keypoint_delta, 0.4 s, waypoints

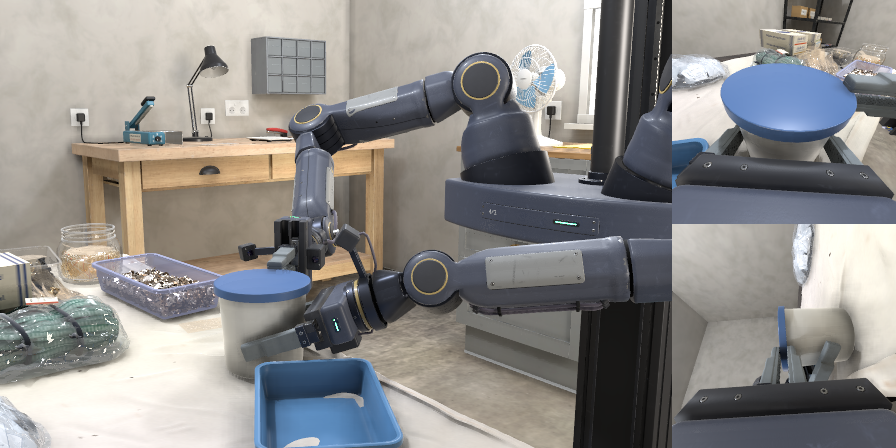R -80 216 867, -17 0 -99, 0 100 0, 10. L -89 282 802, -93 34 16, 17 0 99, 102. Camera 1042, 0 17 99, 100 0 0

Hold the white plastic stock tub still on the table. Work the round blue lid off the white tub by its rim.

R500492500500517499500498500 L500503500497500483503500516
